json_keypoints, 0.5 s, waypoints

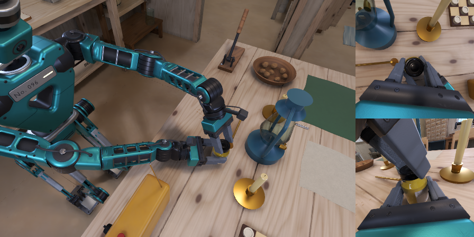R 710 178 804, 83 54 -15, 55 -84 0, 59. L 711 179 856, 46 -12 -88, -25 -97 0, 50. Camera 728 -219 1445, -28 56 -78, 88 48 3
{"right": {"points": [610.6, 113.4, 822.7, 688.0, 211.6, 804.1, 731.5, 145.2, 804.2]}, "left": {"points": [656.7, 193.5, 961.5, 702.6, 145.1, 855.8, 720.4, 212.7, 855.7]}}

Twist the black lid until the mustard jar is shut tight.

{"right": {"points": [610.6, 113.4, 822.7, 690.7, 207.5, 804.1, 728.8, 149.4, 804.1]}, "left": {"points": [668.6, 215.9, 960.7, 689.1, 154.4, 854.7, 731.7, 202.4, 854.5]}}
